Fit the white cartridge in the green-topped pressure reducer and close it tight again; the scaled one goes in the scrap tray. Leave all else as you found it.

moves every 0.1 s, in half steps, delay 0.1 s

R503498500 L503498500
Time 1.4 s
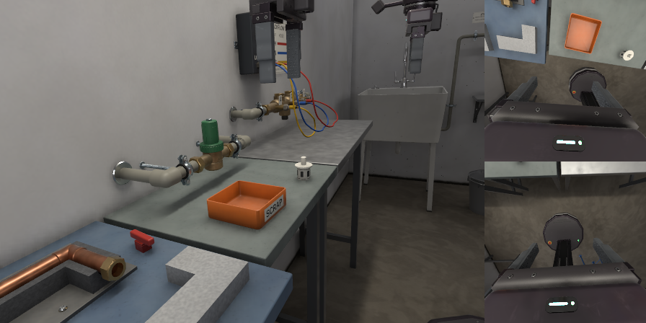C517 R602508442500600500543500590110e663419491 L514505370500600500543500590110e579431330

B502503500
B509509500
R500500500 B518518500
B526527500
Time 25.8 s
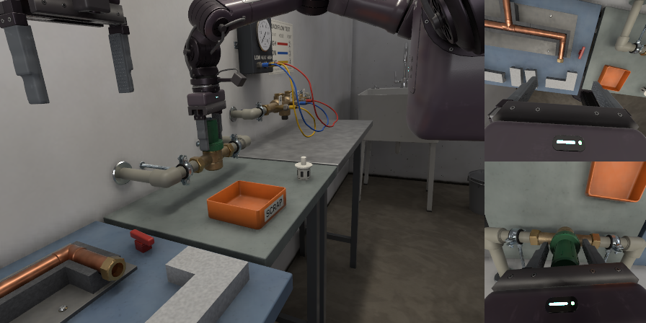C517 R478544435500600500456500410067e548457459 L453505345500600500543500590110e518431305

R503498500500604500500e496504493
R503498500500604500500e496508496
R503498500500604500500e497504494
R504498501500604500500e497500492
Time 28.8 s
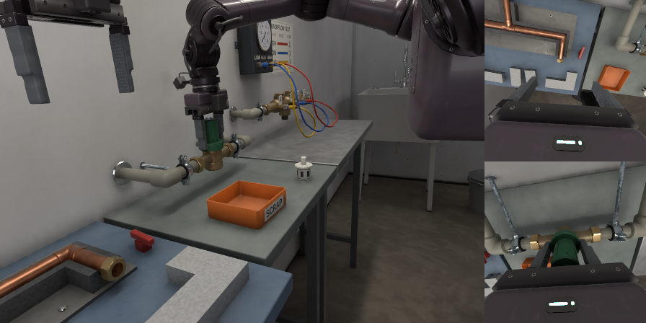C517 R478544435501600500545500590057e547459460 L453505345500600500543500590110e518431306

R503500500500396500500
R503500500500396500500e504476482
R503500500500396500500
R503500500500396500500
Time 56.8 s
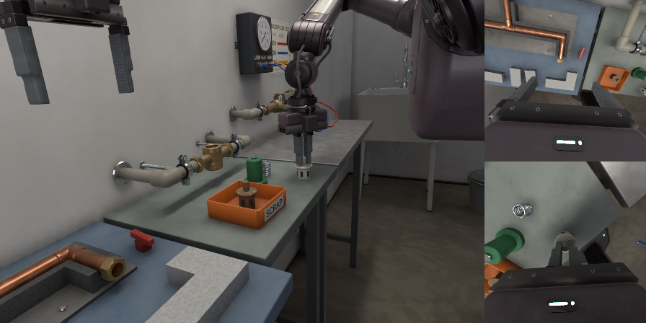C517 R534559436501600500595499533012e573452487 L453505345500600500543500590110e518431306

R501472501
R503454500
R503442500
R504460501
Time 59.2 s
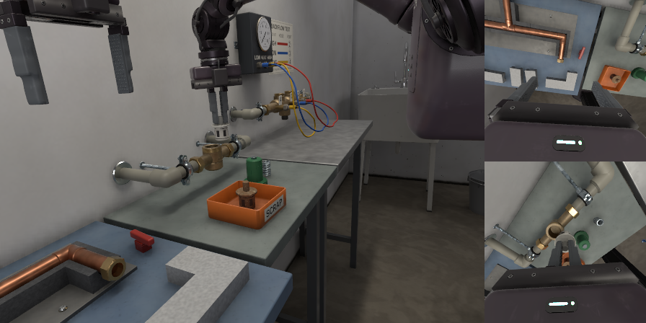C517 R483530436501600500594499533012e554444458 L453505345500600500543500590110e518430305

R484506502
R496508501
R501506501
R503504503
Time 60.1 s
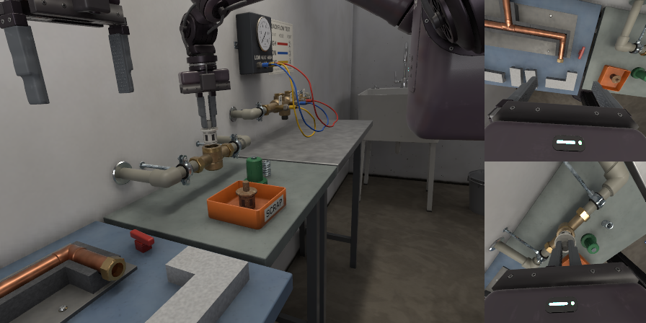C517 R477532436500600500594500533012e551446454 L453505345500600500543500590110e518430305

R503514500
R503518500
R504522501
R504528501
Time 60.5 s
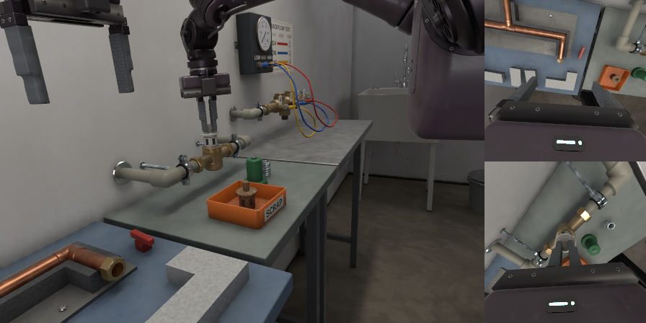C517 R477535435500600500595500533012e550448455 L453505345500600500543500590110e518430305

R504534501
R504540501
R504536501
R504530501
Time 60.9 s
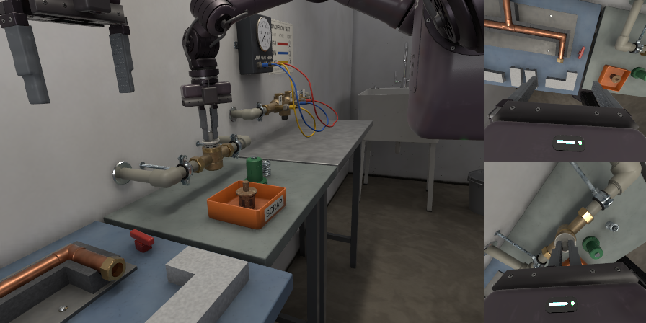C517 R478540435500600500595500533012e549451456 L453505345500600500543500590110e518431306

R504524501
R504524501
hold
hold
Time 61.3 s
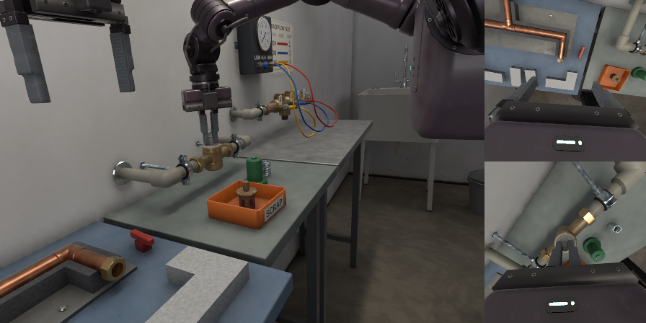C517 R478542435500600500595500533012e549452456 L453504345500600500543500590110e518430306

R504512501
R504500501
R504498501
hold
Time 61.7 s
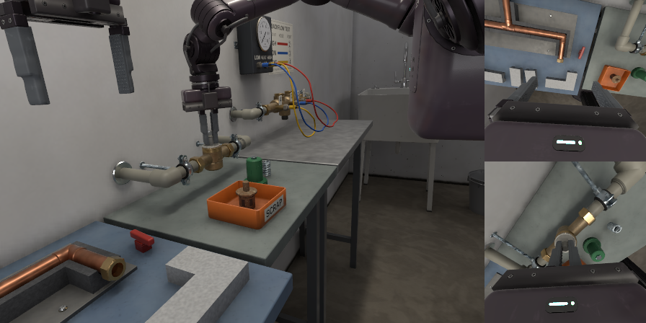C517 R478542435500600500595500533012e549451456 L453505345500600500543500590110e518431306

hold
hold
R504498501500500500516
hold
hold
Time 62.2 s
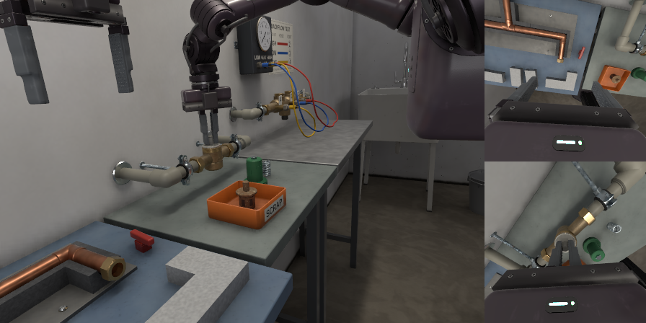C517 R478542435500600500595500533012e549451456 L453505345500600500543500590110e518430305

hold
hold
hold
R503496500
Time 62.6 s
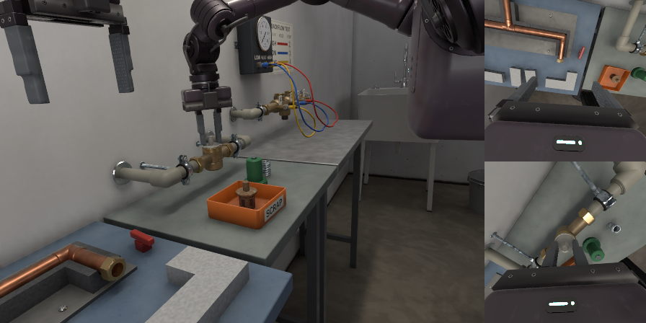C517 R478542436500600500595500533028e549451456 L453505345500600500543500590110e518430305

R503476500
R504456501
R510456504
R520470505500500500506
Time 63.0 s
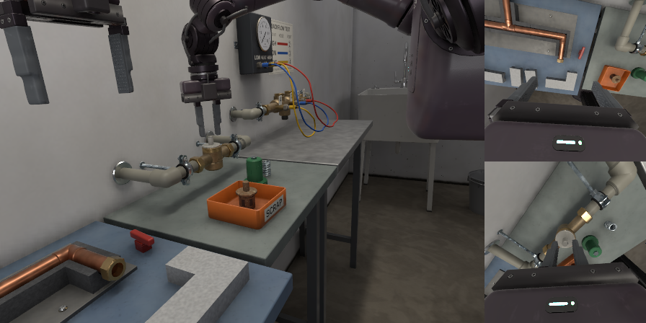C517 R478536436500600500594500533028e550449455 L453505345500600500543500590110e518430305

R535486512
R552498518500500500512
R569508523
R579520528
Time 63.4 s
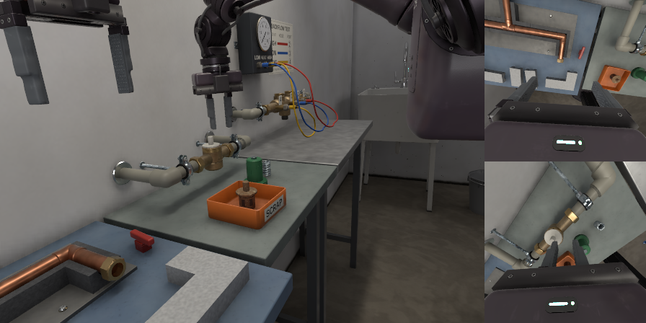C517 R486533438500600500594500533036e556445461 L453505345500600500543500590110e518430305

R582534528
R581544526
R571550522
R558552518
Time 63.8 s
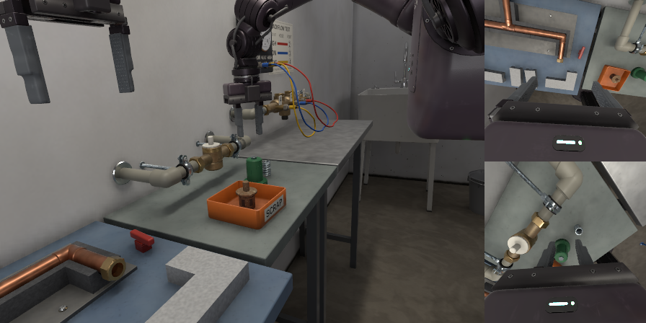C517 R504542444500600500594500533040e566445476 L453505345500600500543500590110e518430305

R540550514
R526546508
R513536504
R504524501e490508496
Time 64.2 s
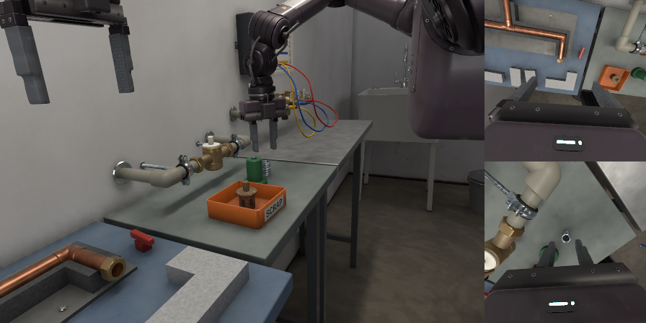C517 R511553447500600500594500533040e569450483 L453505345500600500543500590110e518431305

R500510500
R503502500
hold
hold
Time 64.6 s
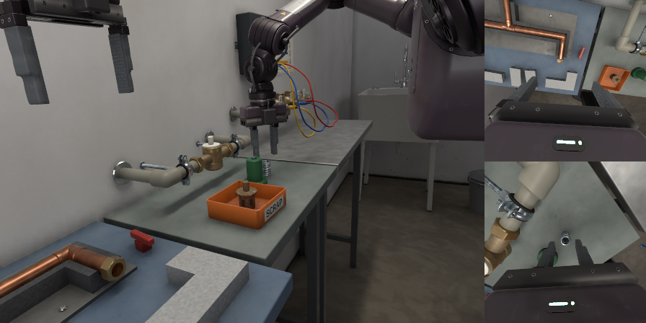C517 R511555447500600500594500533040e568451482 L453505345500600500543500590110e518431305

R501500501
hold
hold
hold
R503522500500500500496
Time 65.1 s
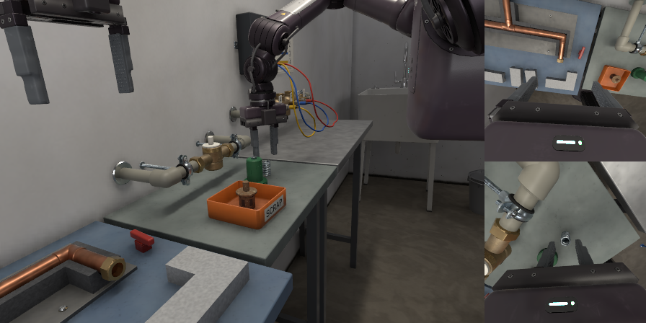C517 R511555447500600500595500533040e568451482 L453505345500600500543500590110e518431306

R503546500
R503544500
R503526500
R504512501
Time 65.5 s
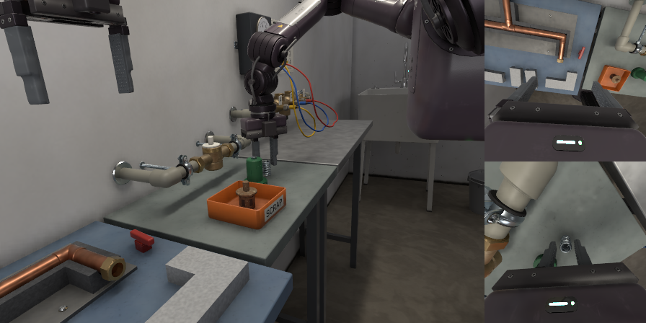C517 R511563447501600500594499533036e565455482 L453505345500600500543500590110e518431306

hold
hold
R501498501500500500464
hold
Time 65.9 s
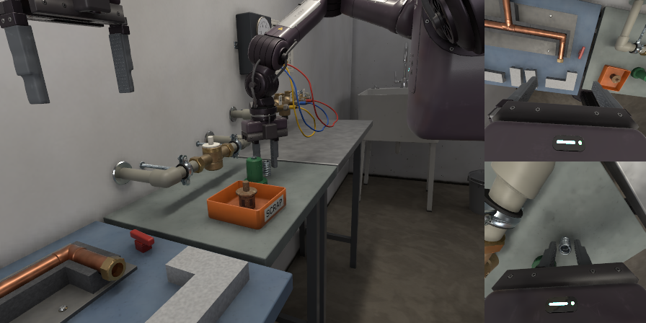C517 R511564447501600500594499533029e564455483 L453505345500600500543500590110e518431305

hold
hold
R503496500
R503486500
R503472500
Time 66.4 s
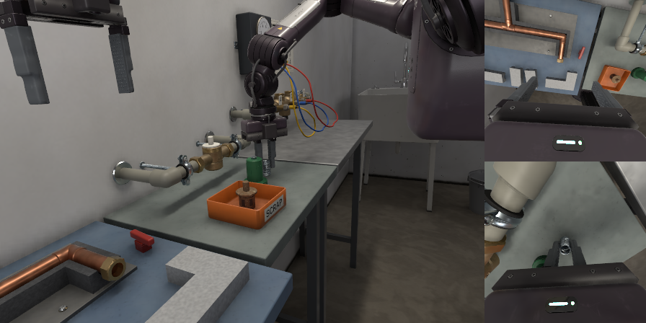C517 R511564447501600500594499533022e564455482 L453505345500600500543500590110e518431305

R503452500
R503442500
R503460500
hold
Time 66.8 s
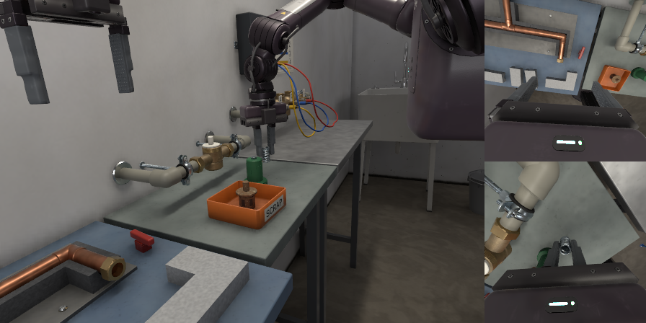C517 R511554447500600500595500533022e568451483 L453505345500600500543500590110e518431305

hold
hold
hold
R503498500
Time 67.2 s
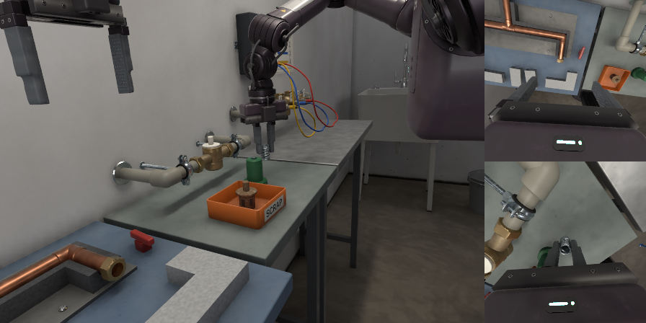C517 R511553447501600500595499533022e568450482 L453505345500600500543500590110e518431306

R499484499
R491460497
R477440492
R463426486
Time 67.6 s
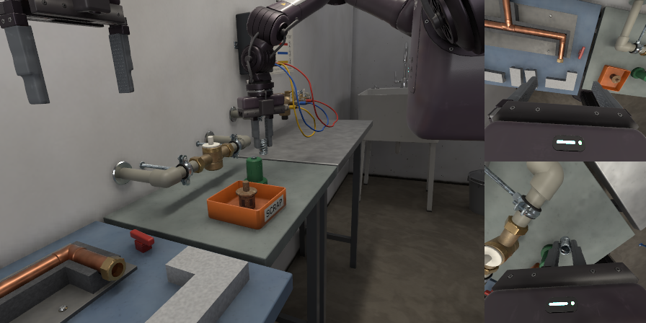C517 R509548446501600500595499533022e569448482 L453505345500600500543500590110e518431305

R446422481
R431426477
R423440475
R422456474
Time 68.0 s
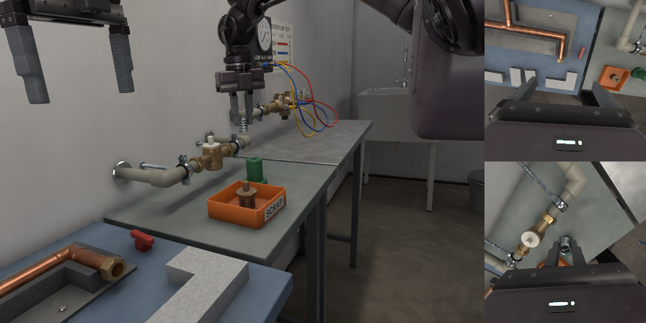C517 R496531442501600500594499533022e564442472 L453505345500600500543500590110e518431306

R429476475
R440492481
R457504486
R474516492
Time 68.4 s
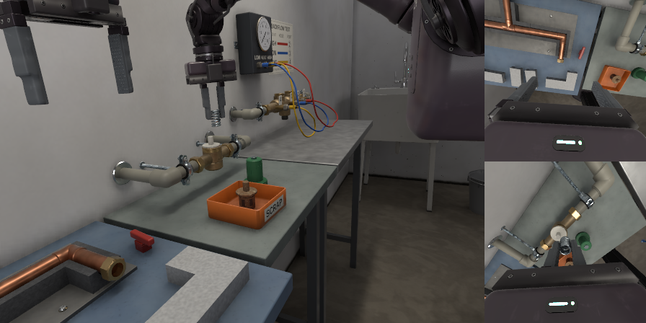C517 R480527436501600500594499533022e554443457 L453505345500600500543500590110e518431306

R489522497
R499526501
R504528501
R504528501
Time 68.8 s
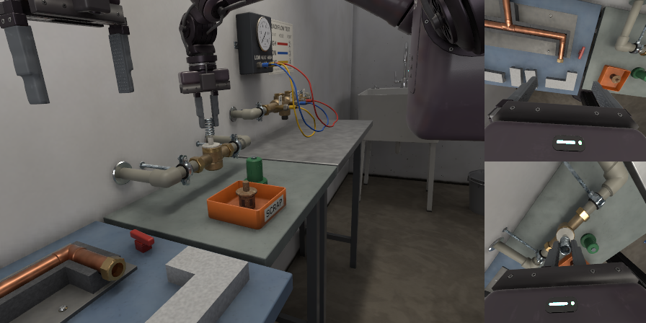C517 R477533436501600500594499533022e551447454 L453505345500600500543500590110e518431305

R503524500
R503516500
R504510501
hold
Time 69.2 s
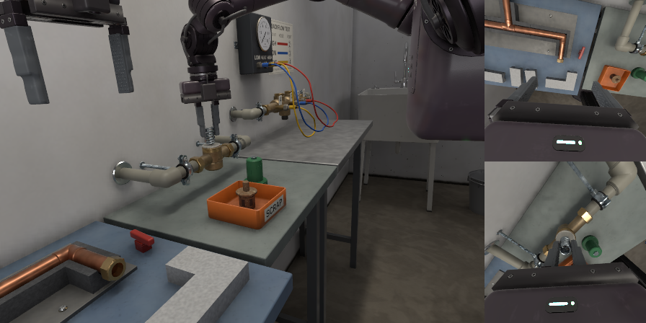C517 R477537436501600500594499533022e550449455 L453505345500600500543500590110e518431305

hold
R504502501500500500516
hold
hold
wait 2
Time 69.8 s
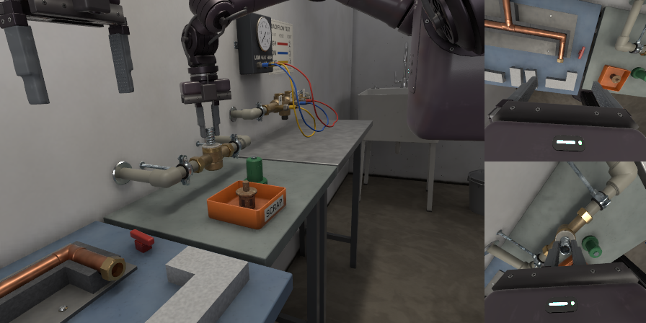C517 R477538436501600500594499533026e550449455 L453505345500600500543500590110e518431306

hold
R503490500
R503478500
R503468500
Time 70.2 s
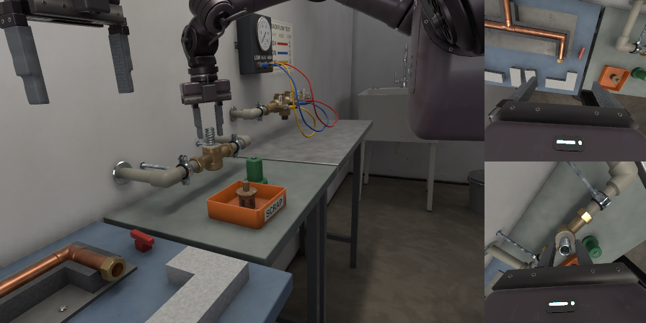C517 R477537436501600500594499533038e550449455 L453505345500600500543500590110e518431306

R504464501
R508466500500500500505
R517472497
R530478493500500500521
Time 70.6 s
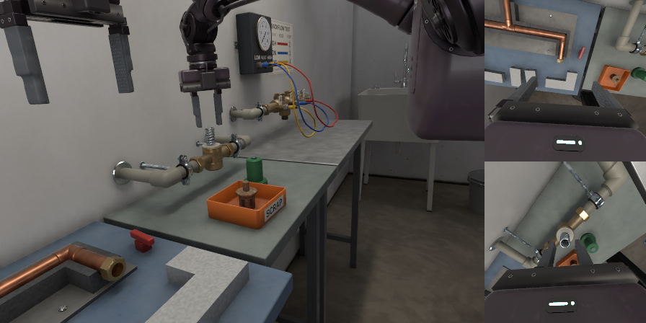C517 R478530435501600500594499533038e551446454 L453505345500600500543500590110e518431305

R547488487
R562502483500500500532
R573514477
R573530477
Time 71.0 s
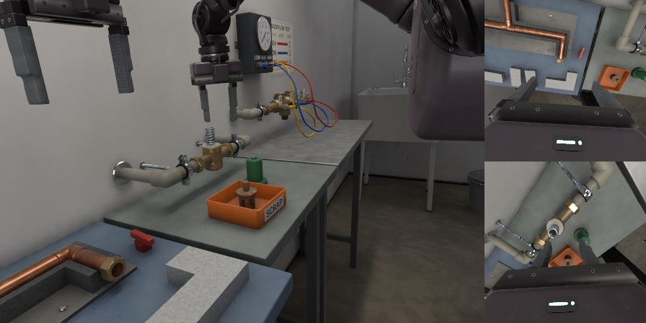C517 R487528432501600500594499533061e557442460 L453505345500600500543500590110e518431306

R566546478
R552556484
R535558490
R520550494
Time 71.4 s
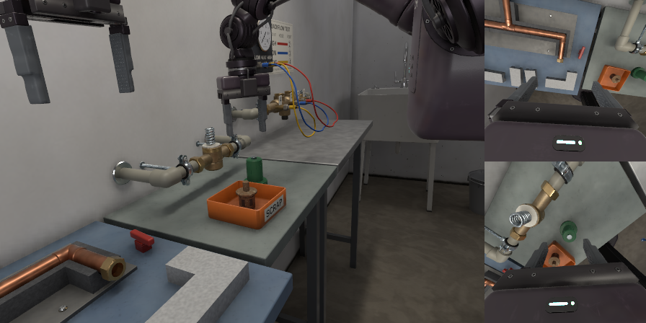C517 R501537428501600500594499533070e560444468 L453505345500600500543500590110e518431306

R508532497
R504518501
R503508503
R504502501499500501500
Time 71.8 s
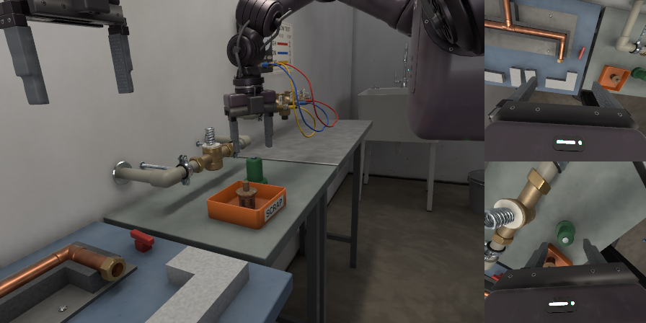C517 R503546427501600500594499533070e558448470 L453505345500600500543500590110e518431306

R503500500
hold
hold
hold
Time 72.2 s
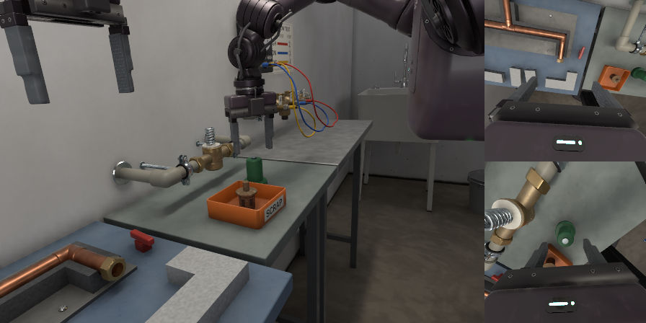C517 R503546427500600500594500533070e558449470 L453505345500600500543500590110e518431306

R504542501500500500496
R504582501
R501586501e472542492
R501568501
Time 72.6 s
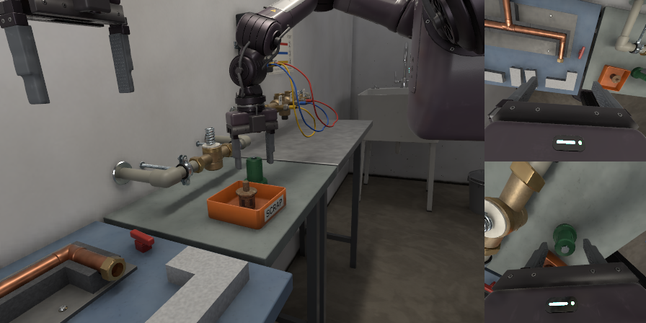C517 R503558427501600500594499533068e555454470 L453505345500600500543500590110e518431306

R503548500
R503530500
R504514501
hold
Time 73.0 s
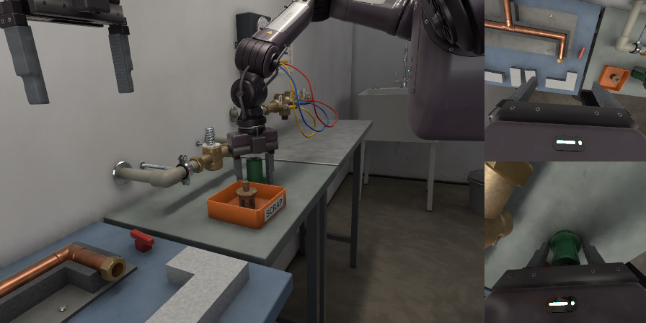C517 R503568427501600500594499533066e552459469 L453505345500600500543500590110e518431306

R503500500
R503500500500500500477
R503498500
hold
hold
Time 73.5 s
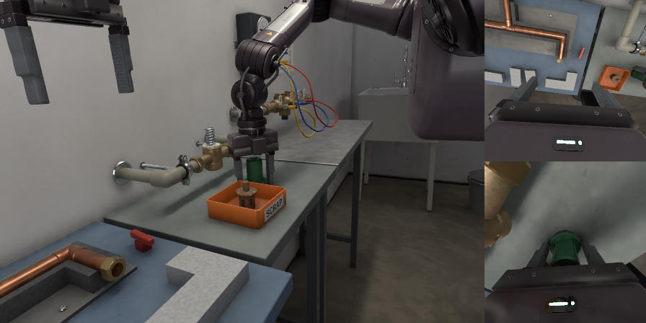C517 R503568427501600500594499533062e552460469 L453505345500600500543500590110e518431306

hold
hold
R503496500
R503486500
R501472501
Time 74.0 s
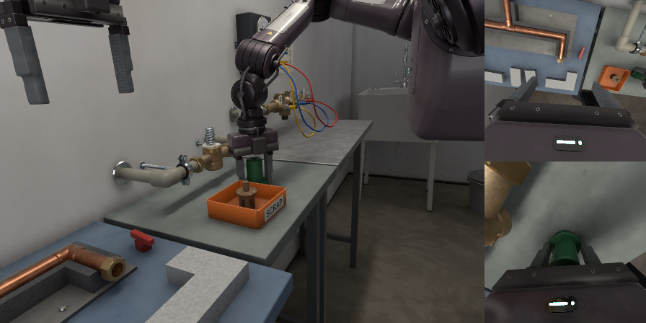C517 R503568427501600500594499533057e552459469 L453505345500600500543500590110e518431306

R501452501
R503440503
R504458501
hold
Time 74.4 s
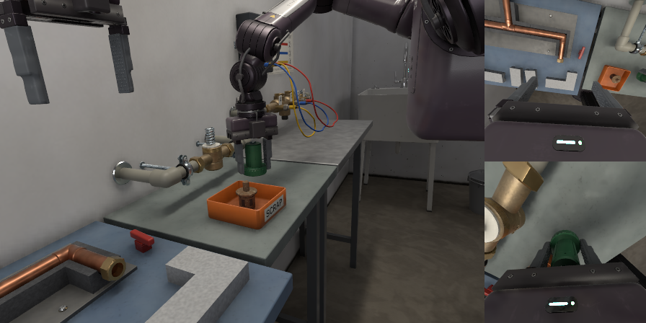C517 R503557427500600500594500533057e555454470 L453505345500600500543500590110e518431306

hold
hold
hold
R503470500500494500500
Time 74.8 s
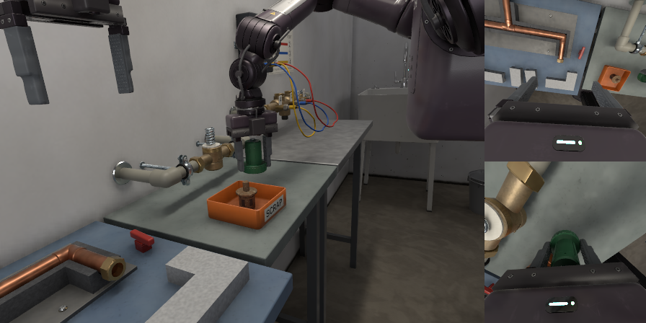C517 R503557427501600500594499533057e555454470 L453505345500600500543500590110e518431306

R501440501500486500500
R494420503500484500500
R485408507500484500500
R466404512500484500500
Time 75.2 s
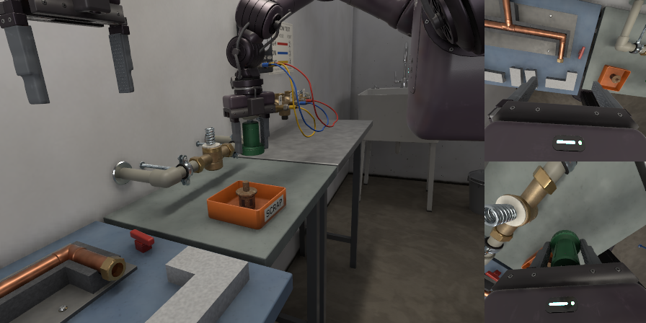C517 R502543427500600500591500542057e558448469 L453505345500600500543500590110e518431306

R449412517500484500500
R438432523500484500500
R431454525500484500500
R435476523500484500500
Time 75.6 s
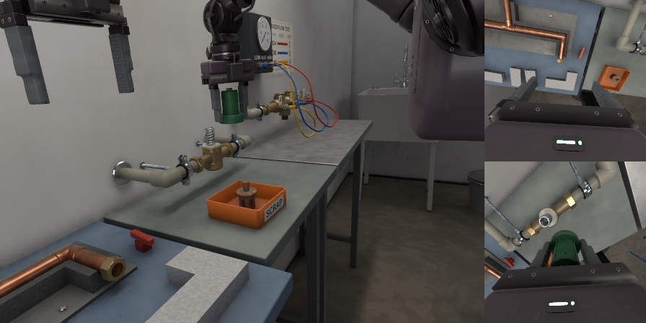C517 R489526431501600500585499553057e559440461 L453505345500600500543500590110e518431306

R446494520501484501500
R463512514500484503500
R479522510500484503500
R494532506500486500500
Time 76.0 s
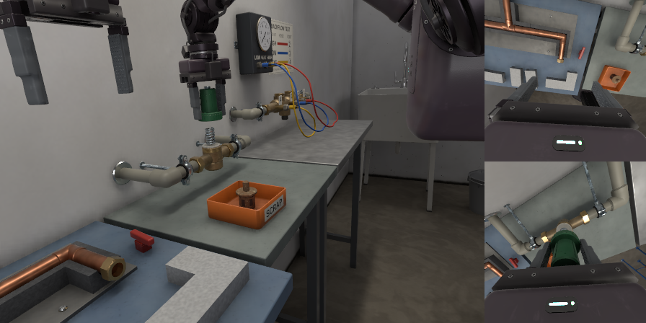C517 R478527435501600500578500563057e554441452 L453505345500600500543500590110e518431306

R501540501500486500500
R504546501500484500500
R504544501499484501500
R503540500499484501500
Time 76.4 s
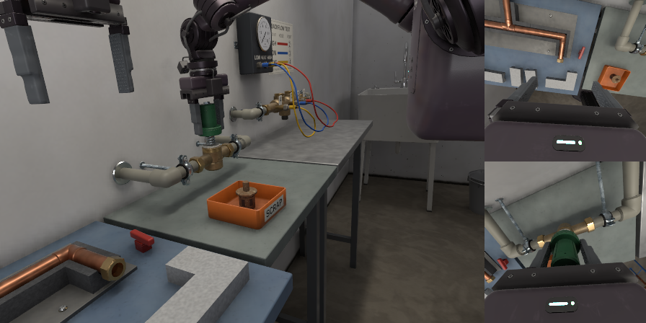C517 R478536435501600500569499572057e552443450 L453505345500600500543500590110e518431306

R504536501500486500500
R504526501500488500500
R503518500501492501500
R503508500
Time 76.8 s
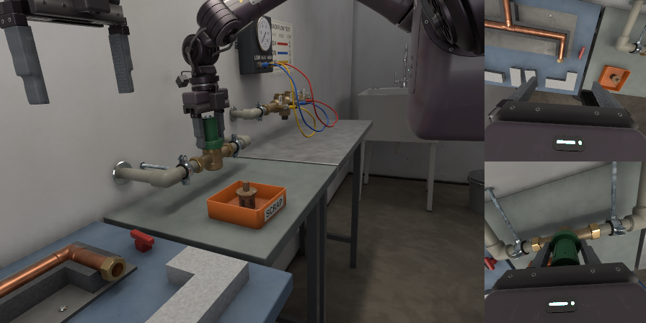C517 R478543435501600500562499579057e551444449 L453505345500600500543500590110e518431306

hold
hold
R501502501499544501500
R501502501499588501500
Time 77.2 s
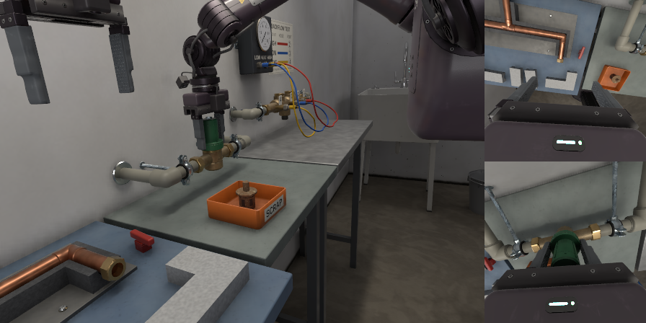C517 R478544435500600500565499576057e551444449 L453505345500600500543500590110e518431306

R501502501499604501500
R501502501499606501500
R501502501500606503500
R503502500500606503500
